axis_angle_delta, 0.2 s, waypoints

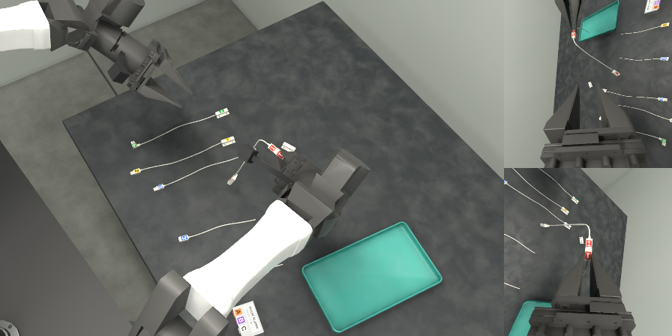R 536 -102 250, 44 63 -64, 81 3 58, 10. L 458 90 292, 45 -67 -58, -80 -2 -60, 30. Camera 151 -434 1063, 35 37 -86, 77 -64 4

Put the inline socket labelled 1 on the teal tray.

right position: 1.4 -3.8 -0.5; rotation: -0.77 0.16 0.61 1.7; gripper: 0.0
left position: 0.0 1.5 -0.2; rotation: 0.06 0.96 0.26 0.5; gripper: 3.0
